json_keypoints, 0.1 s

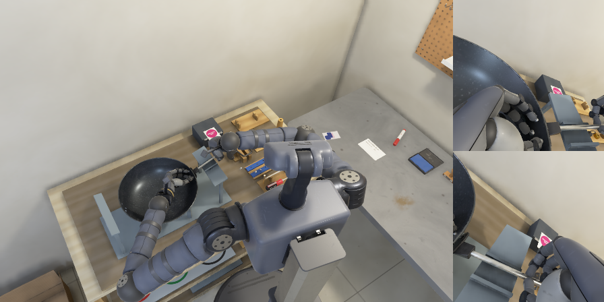R 504 83 211, -4 -5 -100, 98 17 -4, 0, tips 17 39 106, 19 54 108, 6 45 63, -10 43 56, -22 42 51. L 468 223 185, 24 -89 -39, -94 -32 14, 18, tips 15 -27 124, 24 -67 125, 4 -54 125, -10 -40 66, -21 -39 59. Base. Camera -417 386 1478, 58 -22 -78, -33 -94 2
{"right": {"points": [508.5, 89.0, 331.2, 494.4, 80.8, 211.9, 514.1, 84.3, 211.0], "thumb": [17.3, 38.7, 105.6], "index": [19.0, 53.6, 107.6], "middle": [6.4, 45.2, 62.8], "ring": [-10.0, 43.4, 55.7], "little": [-21.9, 41.7, 50.6]}, "left": {"points": [439.1, 329.5, 232.4, 450.2, 217.1, 187.8, 485.8, 229.2, 182.3], "thumb": [14.9, -27.4, 124.2], "index": [23.5, -66.7, 125.3], "middle": [3.8, -54.2, 124.8], "ring": [-9.9, -40.1, 66.4], "little": [-21.3, -39.1, 59.2]}, "base": [0.0, 0.0, 0.000]}

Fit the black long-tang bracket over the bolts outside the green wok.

{"right": {"points": [508.4, 91.5, 332.7, 493.9, 80.7, 213.6, 513.9, 84.2, 212.6], "thumb": [23.1, 66.3, 82.5], "index": [26.0, 26.7, 82.1], "ring": [-10.2, 43.7, 55.5], "little": [-21.5, 41.7, 50.5]}, "left": {"points": [439.1, 329.3, 232.2, 450.0, 216.7, 187.7, 485.9, 229.0, 182.2], "thumb": [14.6, -26.7, 124.6], "index": [23.2, -66.3, 125.2], "middle": [4.9, -54.2, 124.2], "ring": [-9.9, -40.1, 66.5], "little": [-21.0, -39.1, 59.1]}}
